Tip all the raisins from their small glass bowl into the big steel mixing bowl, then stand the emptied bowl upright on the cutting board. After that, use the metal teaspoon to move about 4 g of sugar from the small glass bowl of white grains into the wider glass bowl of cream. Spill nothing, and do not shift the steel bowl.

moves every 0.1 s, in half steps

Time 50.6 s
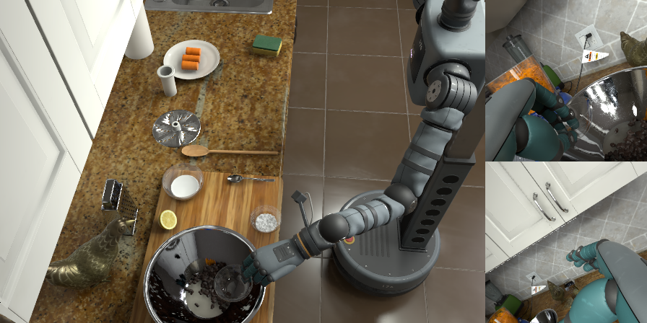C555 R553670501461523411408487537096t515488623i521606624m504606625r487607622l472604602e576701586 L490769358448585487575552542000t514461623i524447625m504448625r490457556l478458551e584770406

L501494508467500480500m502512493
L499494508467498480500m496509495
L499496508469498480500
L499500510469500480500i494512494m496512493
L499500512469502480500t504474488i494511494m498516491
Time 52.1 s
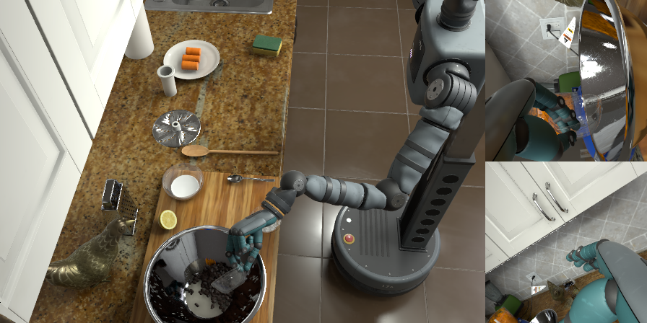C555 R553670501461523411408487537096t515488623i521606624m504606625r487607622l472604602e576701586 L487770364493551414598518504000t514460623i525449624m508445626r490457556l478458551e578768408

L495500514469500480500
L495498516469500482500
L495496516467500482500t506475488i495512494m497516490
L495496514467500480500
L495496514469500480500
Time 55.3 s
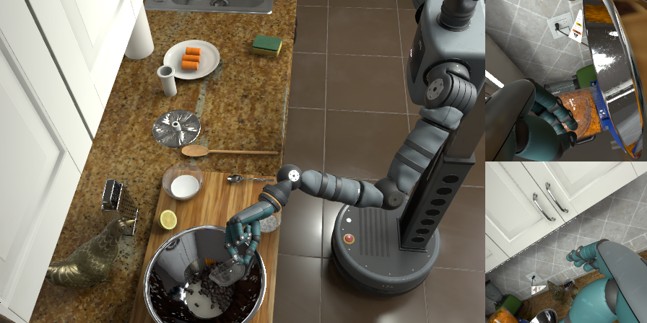C555 R553670501461523411408487537096t515488623i521606624m504606625r487607622l472604602e576701585 L487765365495535407598520502000t513461624i521447625m502448624r490457556l478458551e578768409

L509496491530500522500t504474488
L509496491531500520500e507498491
L509494491531500520500
L509494491531500520500
L509496491531500520500
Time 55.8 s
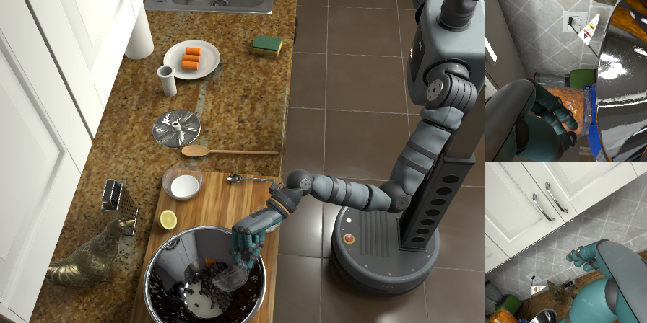C555 R553670501461523411408487537096t515488623i521606624m504606625r487607622l472604602e576701586 L488765362487558419593535510000t513461623i521447625m502448624r490457556l478458551e580768407

L509496491531500520500
L511496491531500520500
L511496491531500520500
L508498495529500520500
L503498508529500520500
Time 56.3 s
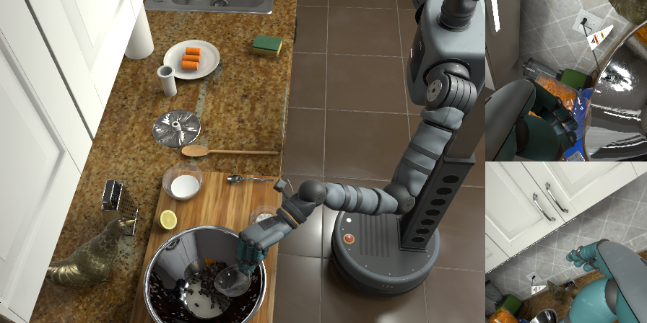C555 R553670501461523411408487537096t515488623i521606624m504606625r487607622l472604602e576701586 L490765360472577442584549524000t513461623i521447625m502448624r490457556l478458551e583769406

L495500522531500518500
L483500549527498516500
L473500574523498515500t503474488m503514492
L466502590521500515500
L464504597521500515500
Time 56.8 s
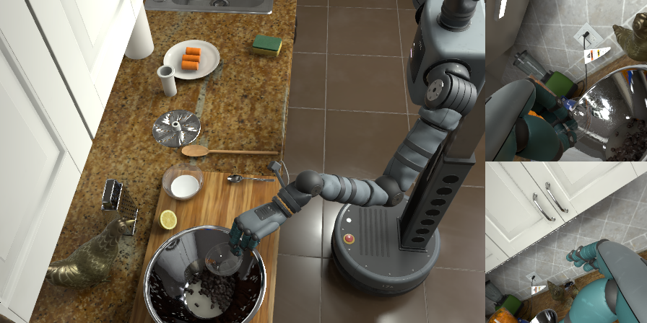C555 R553670501461523411408487537096t515488623i521606624m504606625r487607622l472604602e576701586 L483767376460583462576553537000t513461623i521447625m503448625r490457556l478458551e578773415

L464504597521500513500
L462504597521500513500m501513492
L462504597521500515500
L462504597521502515500t502474488m500512493
L464504595521502515500m498510494
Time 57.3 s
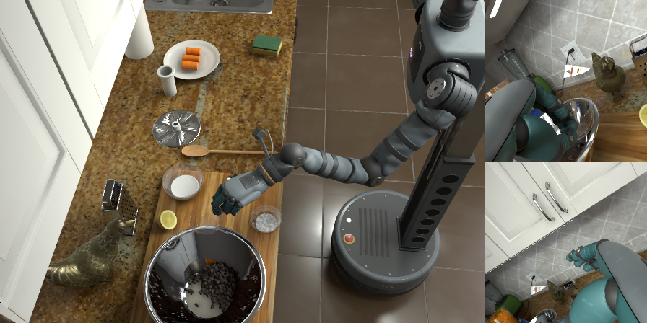C555 R553670501461523411408487537096t515488623i521606624m504606625r487607622l472604602e576701585 L473768400450584478570554547000t514460623i522448625m508448625r490457556l478458551e570776432

L466512590519500513500e487498539
L478542564513500509500m500513492e504506506
L490572529506500506500i499513494m498513493e519514491
L499588508e524516496
L502586502e520514505
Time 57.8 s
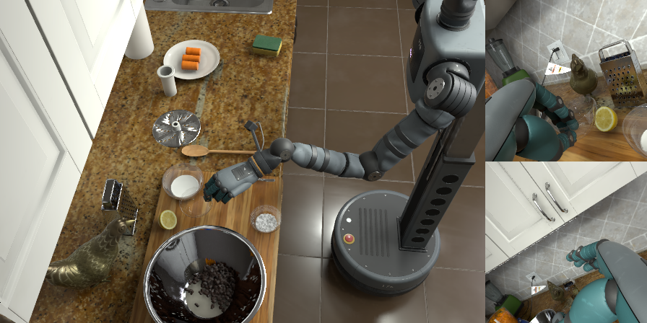C555 R553670501461523411408487537096t515488623i521606624m504606625r487607622l472604602e576701585 L465782417443581488565553554000t514460623i523448625m506446625r490457556l478458551e573779436

L504574502e514510501
L504560500m499515491e509506491
L504542500500500500500e504502494
L504528500
L504520500t504474488m503516490
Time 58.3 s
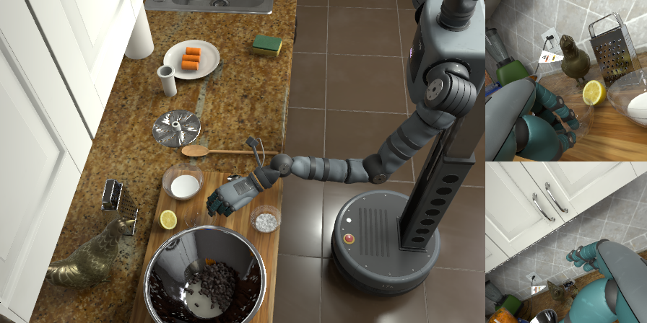C555 R553670501461523411408487537096t515488623i521606624m504606625r487607622l472604602e576701585 L465798417443581489565553554000t512461623i524448625m501448624r490457556l478458551e576781436

L502516500
L502508502
Li496513494m501513492
hold
hold
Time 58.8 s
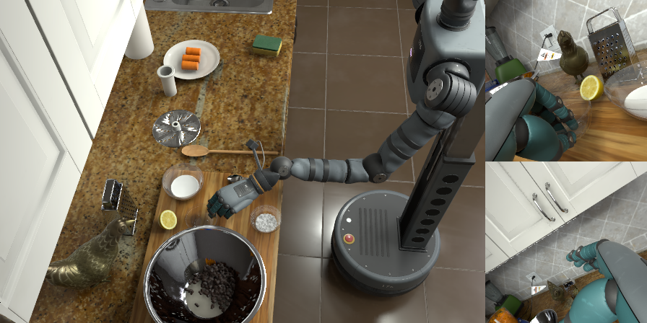C555 R553670501461523411408487537096t515488623i521606624m504606625r487607622l472604602e576701585 L465800418443581489565553554000t512461623i521447625m501448624r490457556l478458551e576781437

Lt503480492i500511496m504511494
Lt501493498i501504499m502504498
Lt500501500i501500500m499499500
Lt499501500i499499500m498499500
Lt499501500i500498500m499498500
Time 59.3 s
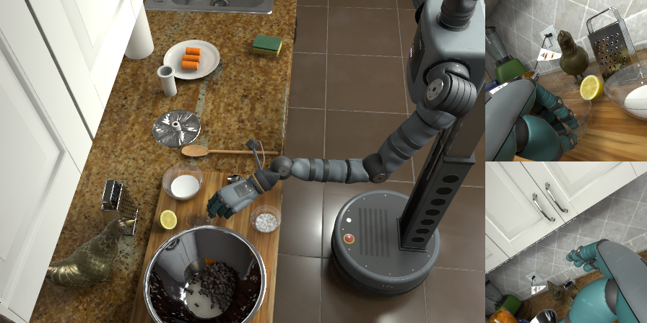C555 R553670501461523411408487537096t515488623i521606624m504606625r487607622l472604602e576701585 L465800418443581489565553554002t513463624i522446626m502446625r490457556l478458551e576781437

Lt500502500i500497500m499498500
Lt501505500i500493500m500494500r500501502l500501502
Lt502506500i501493500m501492500r500501504l501502503
Lt502504501i501495500m503494501r500503505l501502505
Lm503498501r500501506l500501503
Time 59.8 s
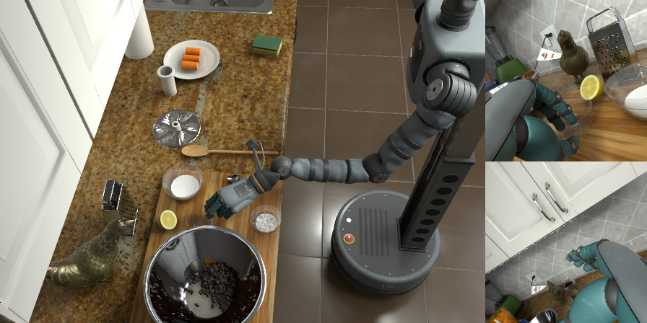C555 R553670501461523411408487537096t515488623i521606624m504606625r487607622l472604602e576701585 L465800418443581489565553554014t514468624i523439625m502439625r490458559l479460553e576781437

L504496500t501500500m503500500
L512484501m502500500r499499503l500500502
L522468505r500500502
L524450504r500500502
L522438505l500500502
